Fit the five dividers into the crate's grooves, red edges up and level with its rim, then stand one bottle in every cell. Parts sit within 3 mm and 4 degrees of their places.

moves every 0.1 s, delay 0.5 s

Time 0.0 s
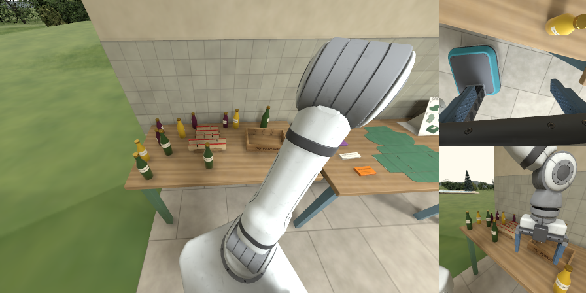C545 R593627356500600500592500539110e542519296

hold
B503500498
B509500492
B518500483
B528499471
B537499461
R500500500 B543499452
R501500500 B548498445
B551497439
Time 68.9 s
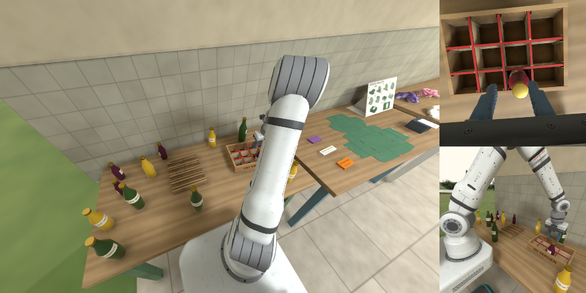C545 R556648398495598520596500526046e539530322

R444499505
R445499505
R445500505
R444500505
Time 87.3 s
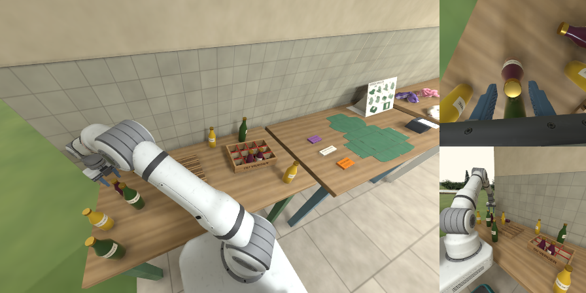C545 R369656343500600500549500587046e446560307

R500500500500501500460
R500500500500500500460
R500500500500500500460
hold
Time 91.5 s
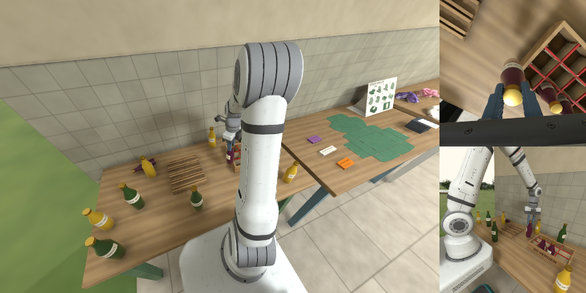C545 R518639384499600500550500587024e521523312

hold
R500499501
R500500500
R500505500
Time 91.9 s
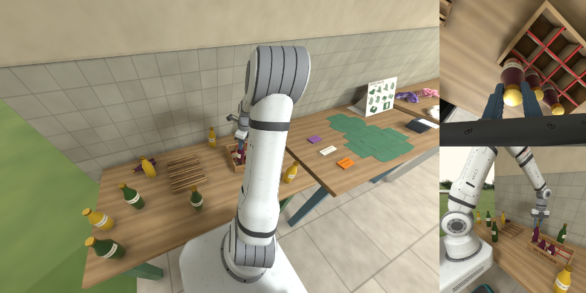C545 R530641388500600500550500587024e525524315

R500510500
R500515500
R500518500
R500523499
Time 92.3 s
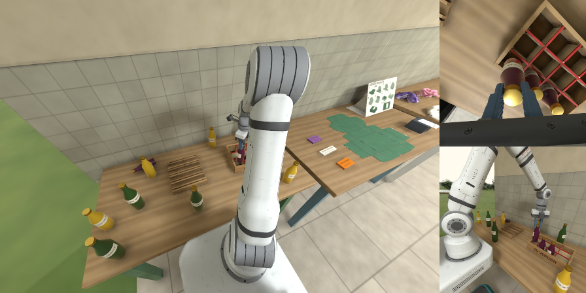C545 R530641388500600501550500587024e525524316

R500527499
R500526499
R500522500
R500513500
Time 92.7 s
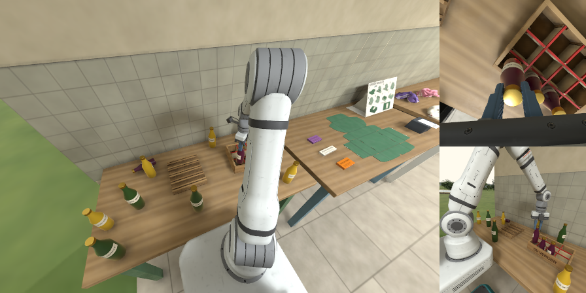C545 R530645388500600501550500587024e525526318

R500506500
hold
hold
R500500500500500500522
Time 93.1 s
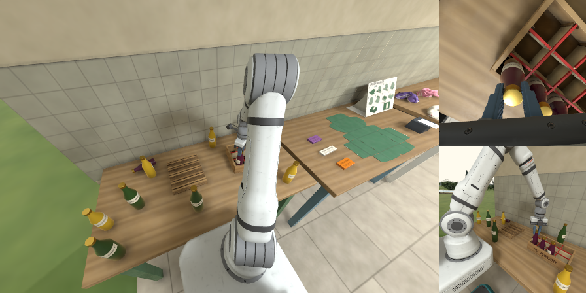C545 R530655388500600500550500587024e526529324

hold
hold
hold
hold
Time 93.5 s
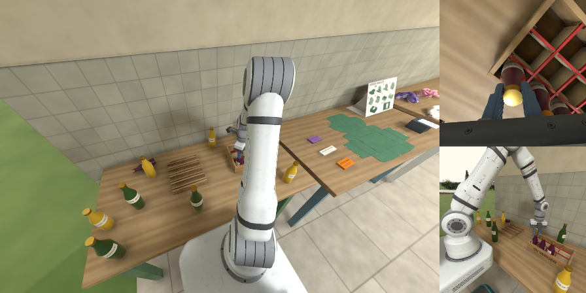C545 R530659388500600501550499587024e526531327

hold
hold
hold
R500491499
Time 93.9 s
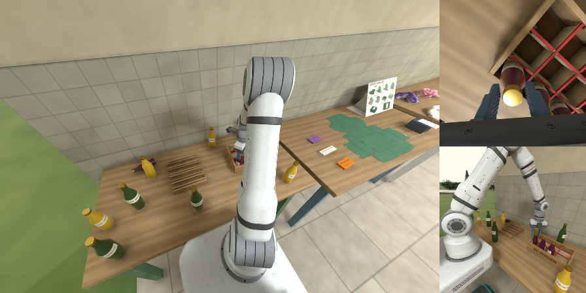C545 R530659388500600501550499587042e526531327

R499482499
R492475499
R482474499
R467477498
R454482496
R447488495
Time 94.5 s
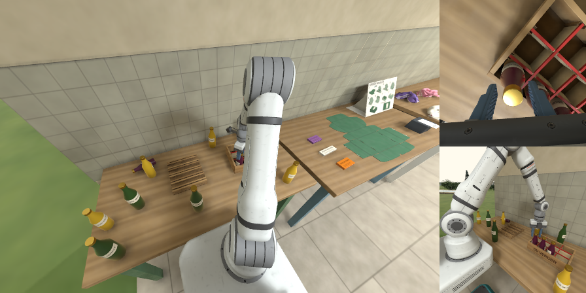C545 R530658388500600500550500587046e526531326

R445492494
R444495495
R444496495
R444497495
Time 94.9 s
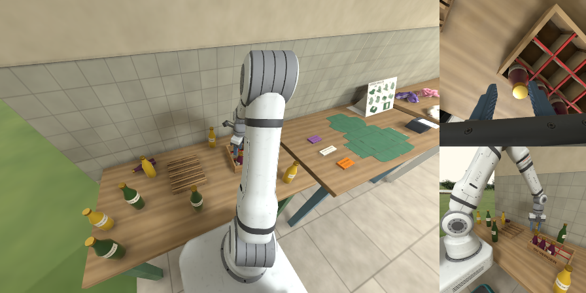C545 R523648388500600501550499587046e522526320

R445497495
R444498495
R444499495
R444498495
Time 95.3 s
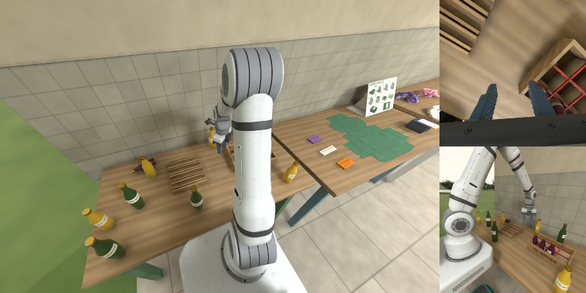C545 R503645386500600501550499587046e513525316

R445498495
R445498495
R444498495
R444498495
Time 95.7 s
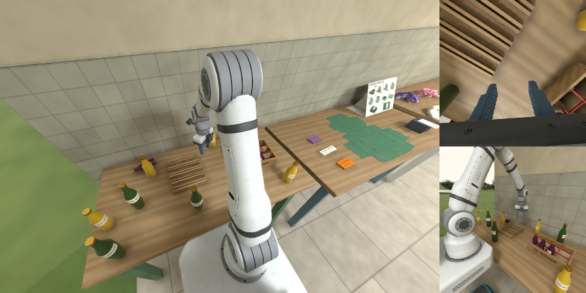C545 R477643383500600501550499587046e504526316

R444498495
R444498495
R444499495
R444500495
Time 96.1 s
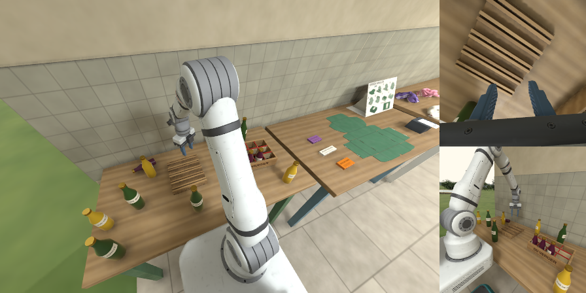C545 R454642381500600501550499587046e494530317

R445500495
R446501495
R450501495
R461503496
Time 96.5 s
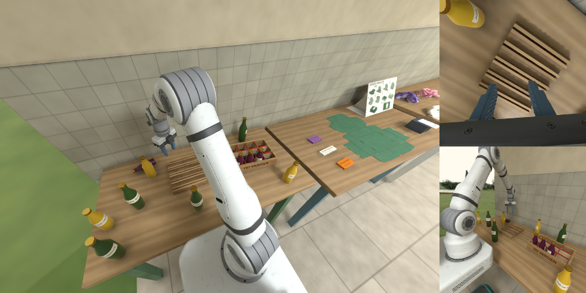C545 R430642379500600501550499587046e482535318

R474504498
R487503499
hold
hold
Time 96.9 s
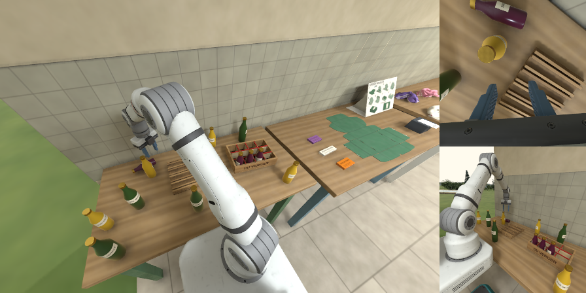C545 R408642376500600500550500587046e469544320

hold
hold
R500505499
R500511499
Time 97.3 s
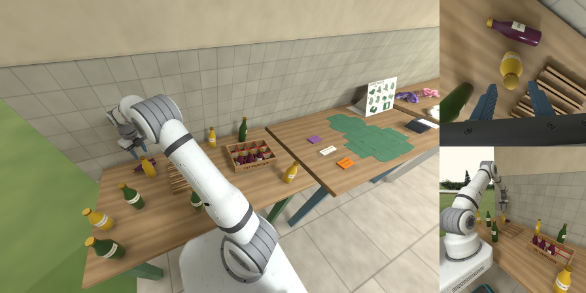C545 R395643375500600500550500587046e462550320

R500518499
R500521499
R501520499
R501515500
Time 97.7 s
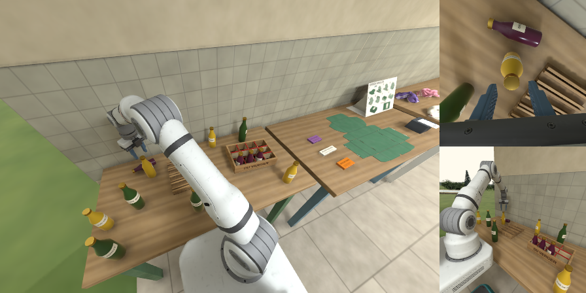C545 R395643375500600500550500587046e462550320

R500507500
hold
hold
R500500500500500500460
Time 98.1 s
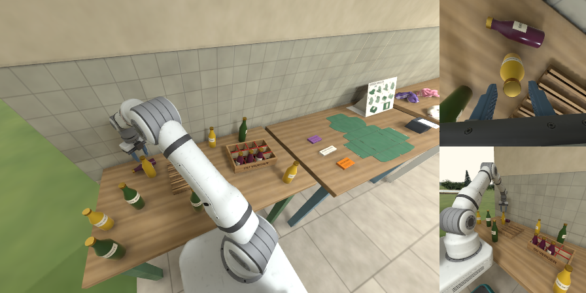C545 R395649375500600500550500587046e461552321

R500500500500500500460
R500500500500500500460
R500499500500500500464
hold
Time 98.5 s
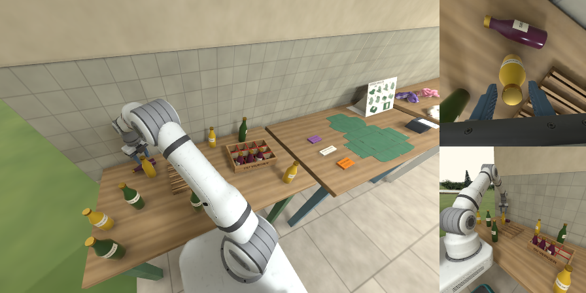C545 R395653375500600500550500587046e460554322

hold
hold
hold
hold
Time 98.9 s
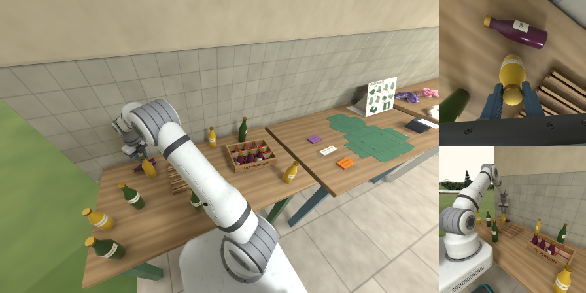C545 R395653375500600500550500587024e460554322

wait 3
R502492500
R505485501
R518478504
R532476507
R544477509
R549479510
R552482511
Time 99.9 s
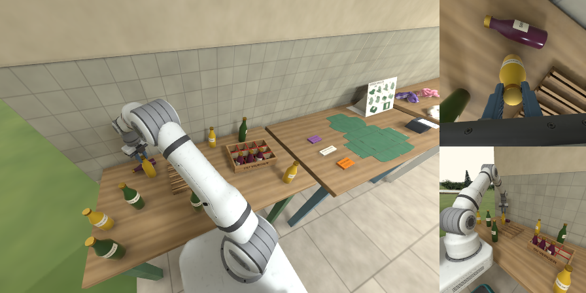C545 R396653375500600500550500587024e460554322

R553484512
R553485513
R553486513
R554487513
